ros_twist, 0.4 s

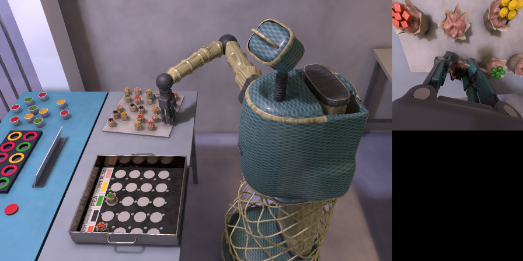R 465 -464 40, 1 1 -100, -61 -79 -1, 35. Base. Camera 530 1080 1261, -10 -75 -65, -98 18 -5

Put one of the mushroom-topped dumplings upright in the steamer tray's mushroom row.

twist: {linear: {x: 0.007, y: 0.012, z: 0.109}, angular: {x: 0.00, y: 0.00, z: 0.00}}
gripper: {position: 0.034}
cmd_vel: {linear: {x: 0.000, y: 0.000}, angular: {z: 0.000}}
